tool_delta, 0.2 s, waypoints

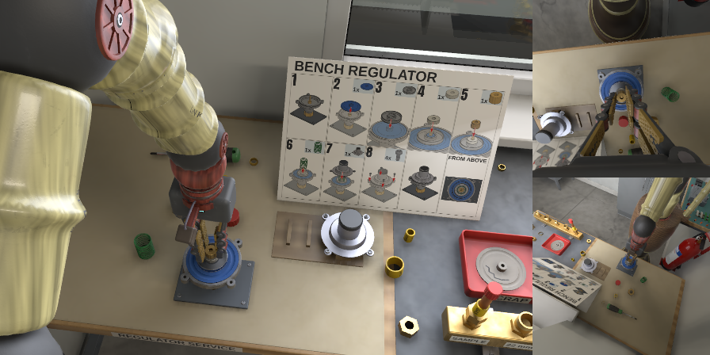R -91 823 489, 0 100 0, -98 0 18, 19. Camera 950, 0 79 61, 100 -1 0

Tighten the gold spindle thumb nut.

R500500500500500503492
